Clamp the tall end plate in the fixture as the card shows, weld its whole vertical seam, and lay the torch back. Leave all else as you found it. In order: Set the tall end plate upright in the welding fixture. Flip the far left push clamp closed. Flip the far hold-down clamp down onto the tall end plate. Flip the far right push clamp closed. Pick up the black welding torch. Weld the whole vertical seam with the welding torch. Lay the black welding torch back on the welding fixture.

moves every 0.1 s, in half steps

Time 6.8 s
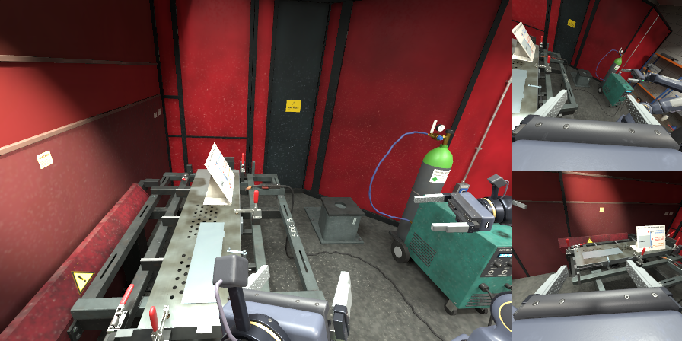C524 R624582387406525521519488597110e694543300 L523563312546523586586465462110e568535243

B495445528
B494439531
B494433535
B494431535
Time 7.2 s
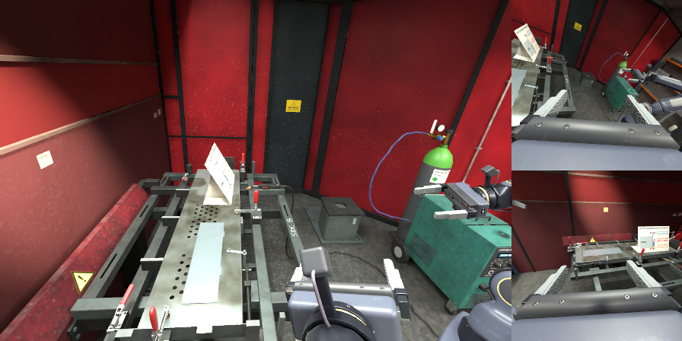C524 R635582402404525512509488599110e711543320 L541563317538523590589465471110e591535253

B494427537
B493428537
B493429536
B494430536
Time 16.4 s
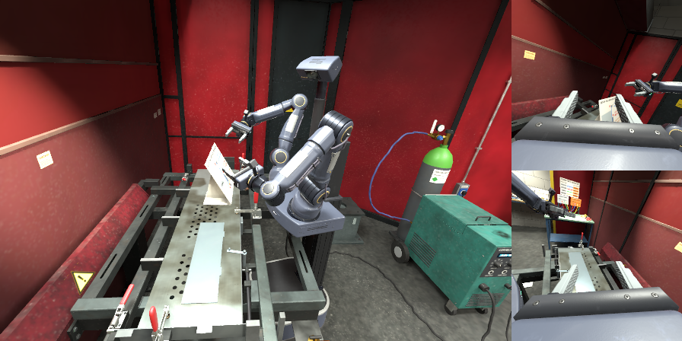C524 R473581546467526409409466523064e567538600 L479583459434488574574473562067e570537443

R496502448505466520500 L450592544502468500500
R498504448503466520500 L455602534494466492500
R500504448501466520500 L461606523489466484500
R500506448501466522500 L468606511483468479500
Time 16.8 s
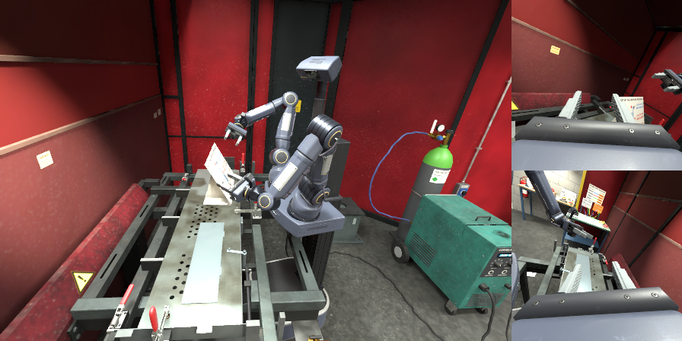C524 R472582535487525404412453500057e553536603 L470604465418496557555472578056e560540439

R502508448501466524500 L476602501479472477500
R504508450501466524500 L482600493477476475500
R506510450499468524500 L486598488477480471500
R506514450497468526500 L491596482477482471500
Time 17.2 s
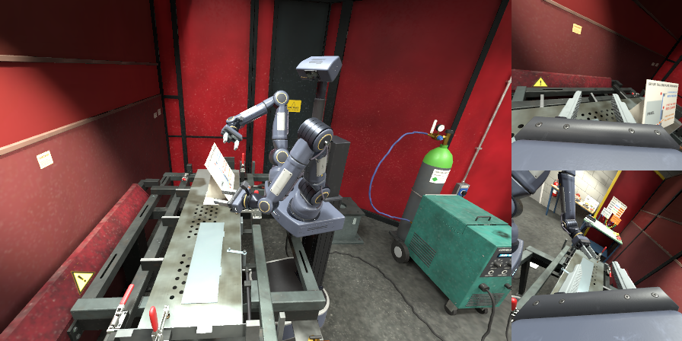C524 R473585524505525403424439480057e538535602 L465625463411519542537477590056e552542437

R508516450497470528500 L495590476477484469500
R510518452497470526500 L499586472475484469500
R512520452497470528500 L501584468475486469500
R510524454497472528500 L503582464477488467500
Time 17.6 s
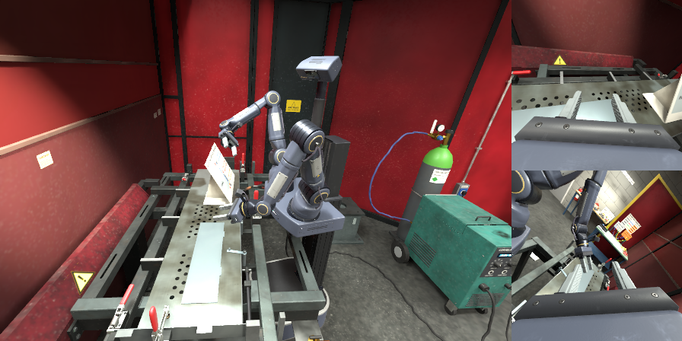C524 R474589514522525406443425467057e525535599 L465643457414544527524486596056e546544437

R510526454495472530500 L503580458479488465500
R512528456495472530500 L507574458479490465500
R513530458495474530500 L510570456481490465500
R513532460495474530500 L512566456483490465500
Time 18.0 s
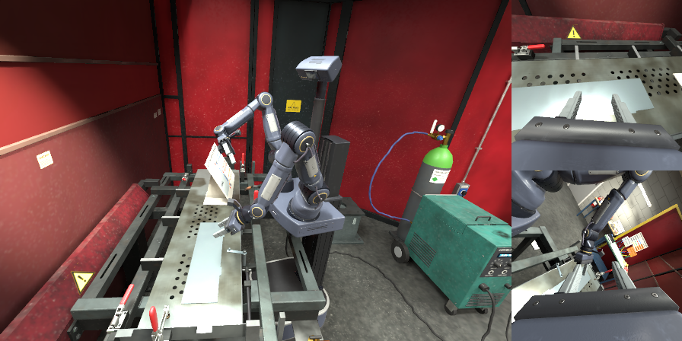C524 R476595505534528410467414461057e514537594 L466658448427566514514495599056e539546439

R513534462495474530500 L514562454485490463500
R513538462495474530500 L514558452485492461500
R513538464495476530500 L516552455489492462500
R513540466495476532500 L518548455491490462500
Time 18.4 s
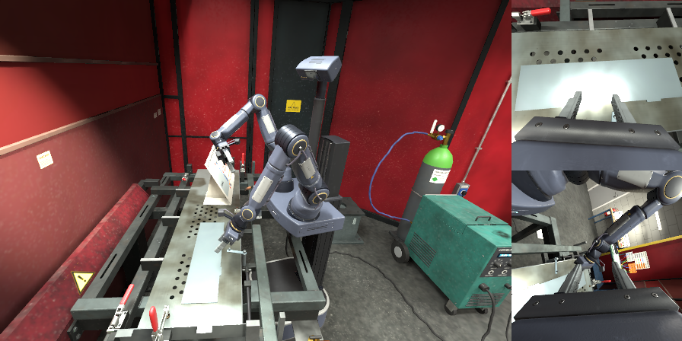C524 R478603497544533416494408461057e504540589 L469670439447584504508500600056e534549438

R515542469495474532500 L518540451491488462500
R515544470495474532500 L516532449491488460500
R513544472495476532500 L518522447493486462500
R513544476495476530500 L518516451495486462500
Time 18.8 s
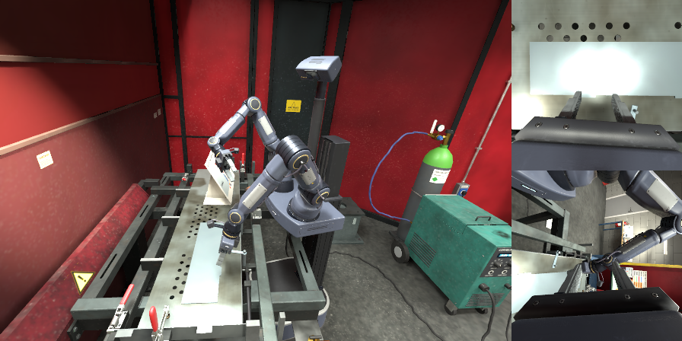C524 R481612491550540423522409466057e497543583 L472677428471596495499505600056e534556428

R513546478495474532500 L517510463499488462500e483528483
R511546480495474532500 L515504478505490462500e478528485
R513546480495474532500 L512498492509492468500
R513546482495474530500 L512496498509494474500
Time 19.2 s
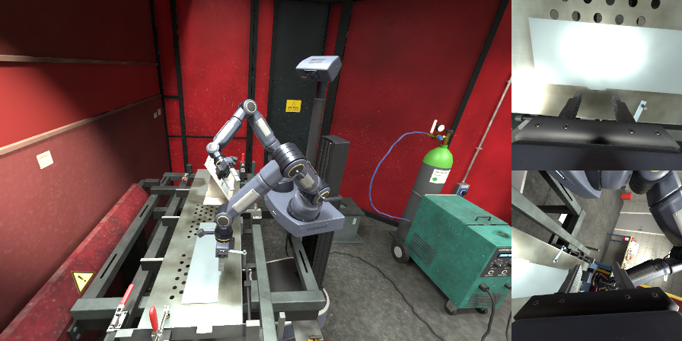C524 R483622486554549431547415476057e491546577 L474678424496600498493501600056e531562425

R511546484495474530500 L508498500506496486500
R510546488495474530500
R508544490495474530500
R508544490495472530500
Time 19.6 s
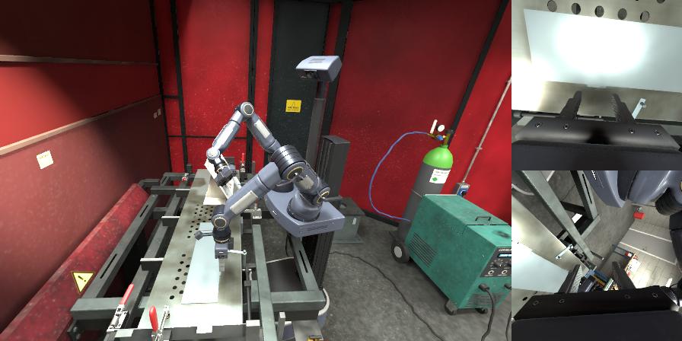C524 R484632483555558440567426490057e487550572 L475678424500600501492499600056e530563424

R506546492495472530500
R506544494495472528500
R504542494497472528500
R504540494497472528500
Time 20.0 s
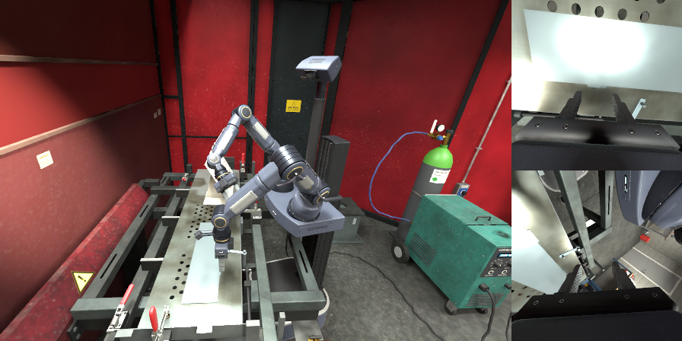C524 R485641482554567449581441507057e484553566 L475678424500600500492500600056e530563424

R502540498497470528500
R502540500495470526500
R500538500495470526500
R498538500497470526500
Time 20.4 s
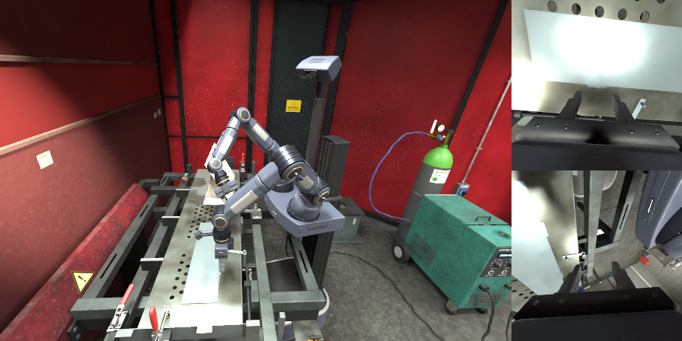C524 R485649481550576459586458528057e482555561 L475678424500600500492500600056e530563424

R498538502497468526500
R498536502497468524500
R496534502497468524500
R494534502497468524500
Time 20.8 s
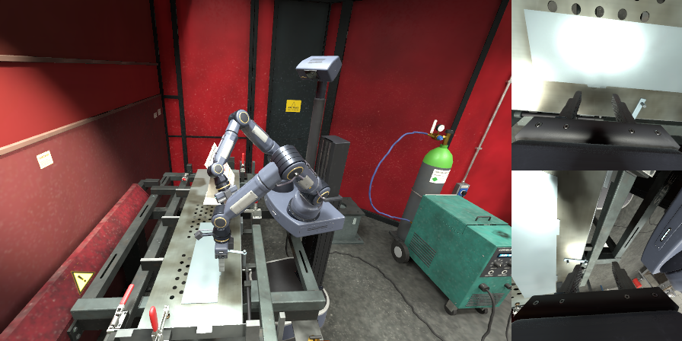C524 R484657481545583468583473548057e481557556 L475678424500600500492500600056e530563424

R494532502497468524500
R492530504499468524500
R492526504499468524500
R490526504499466522500
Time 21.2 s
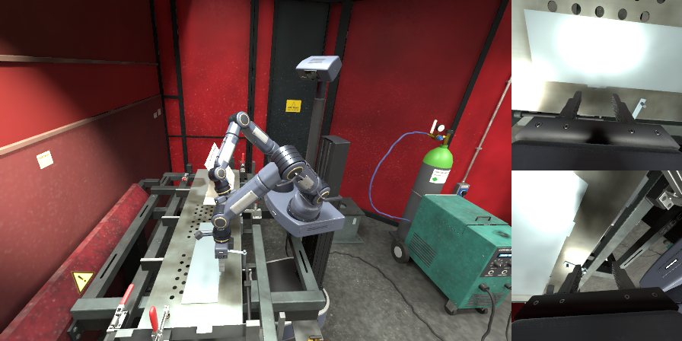C524 R482663481538589476575486565057e482559551 L475678424500600500492500600056e530563424

R490526504499466522500
R490526506499466522500
R490524506499466522500
R488522504501464520500
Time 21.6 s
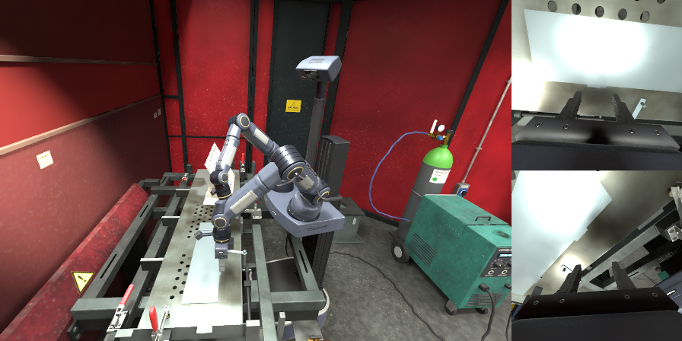C524 R479669482528595485555497583057e482560546 L475678424500600500492500600056e530563424

R486520502501464520500e509506470
R486518502501466518500
R486516502503466518500
R484514503503464518500
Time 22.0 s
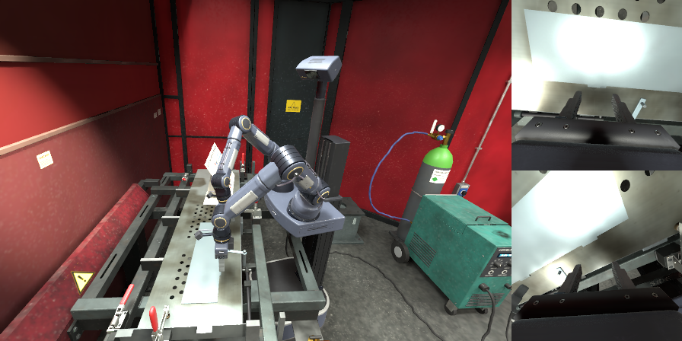C524 R476673481518598493533501595057e484562541 L475678424500600500492500600056e530563424

R484514501503464518500
R484514501503464518500
R484514501503462518500
R484512501503464518500
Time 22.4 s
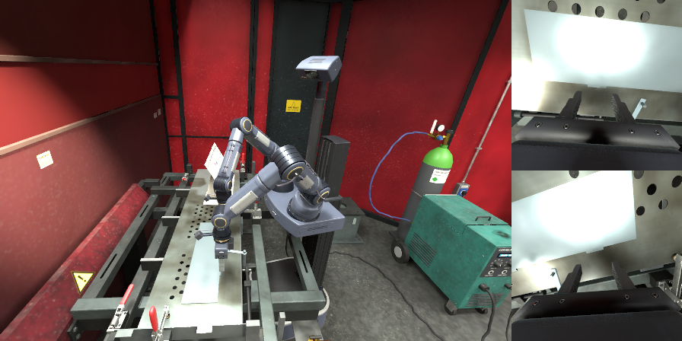C524 R472676481507600499506501600057e485563537 L475678424500600500492500600056e530563424

R486510502501470516500
R490506500502478512500
R494504502502488506500
hold
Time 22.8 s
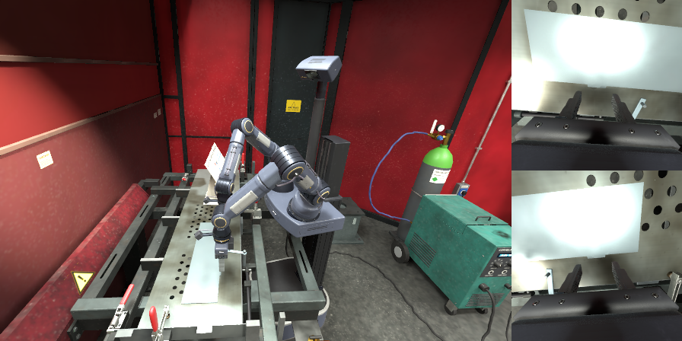C524 R470678481500600501493500600057e487563534 L475678424500600500492500600056e530563424

hold
hold
hold
L502496502
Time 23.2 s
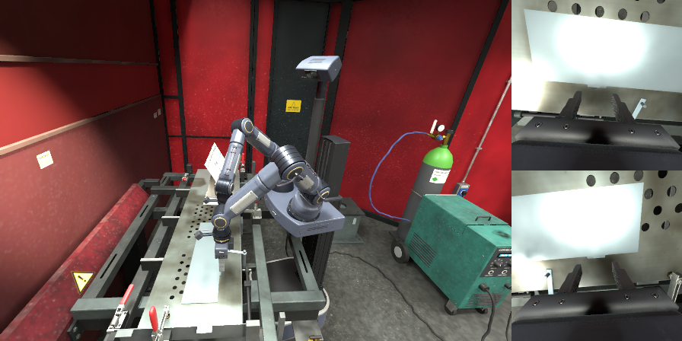C524 R470678481500600501493500600057e487563534 L475678424500600500492500600056e530563424

R502496504
hold
hold
hold
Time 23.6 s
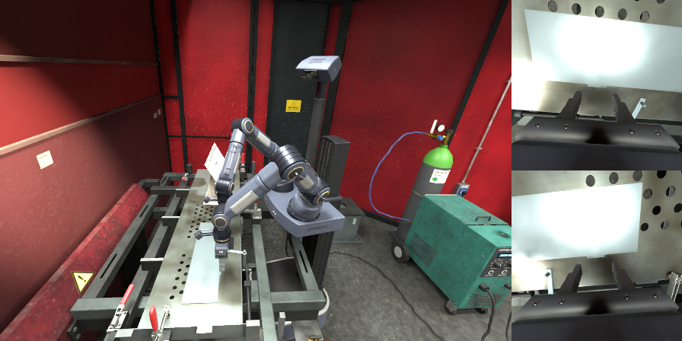C524 R471677481500600500493500600057e487563534 L475677424500600500492500600056e531563424

R502510502498498500497 L502508502498500500497
R502520502 L502520502
R502532502500500500500 L502532504
R502538500 L500536502500502500500
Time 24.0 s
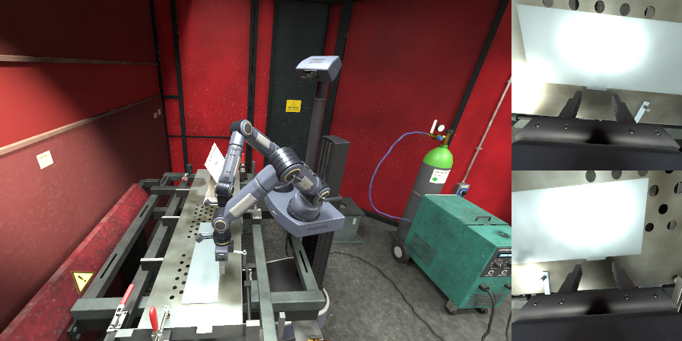C524 R471682481500600500492500600053e486565533 L475682424500600500492500600055e529565423

R502538502 L500536500
R500530502 L500530500
R496518502 L498518502
R496508502 L496506502
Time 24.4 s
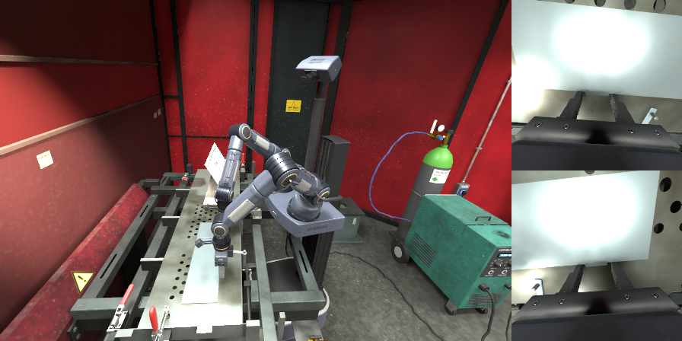C524 R470688481500600500492500600054e484569530 L474687423500600500493500600053e526569422

L496504502
hold
hold
R498502500498500502467
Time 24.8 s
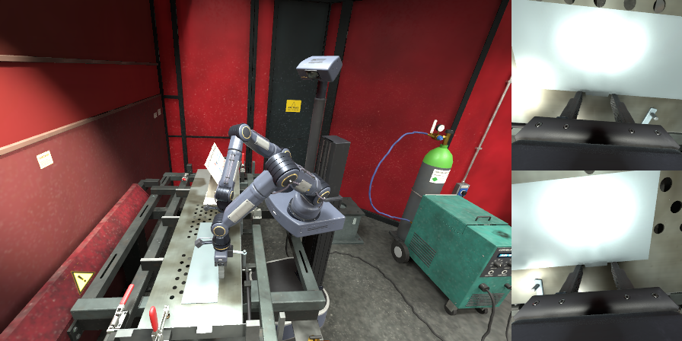C524 R470688481500600500492500600054e484570530 L474687423500600500493500600053e526569422

hold
hold
hold
hold
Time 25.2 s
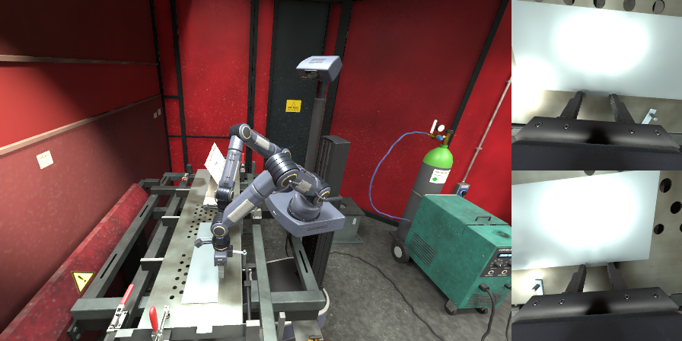C524 R470688481500600500492500600040e484569530 L474687424500600500493500600053e525569422

hold
hold
hold
hold
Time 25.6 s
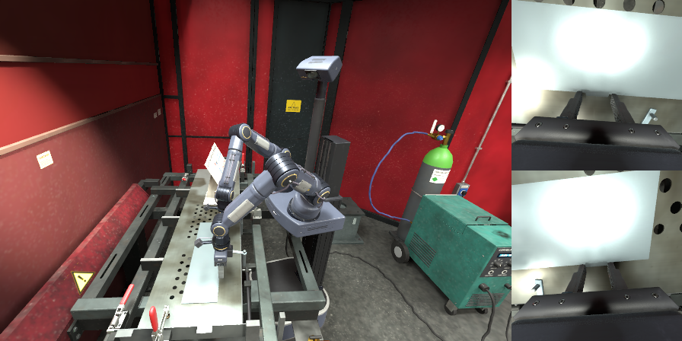C524 R470688481500600500492500600040e484569530 L474687423500600500493500600053e525569422

hold
hold
hold
R500498502500500498500
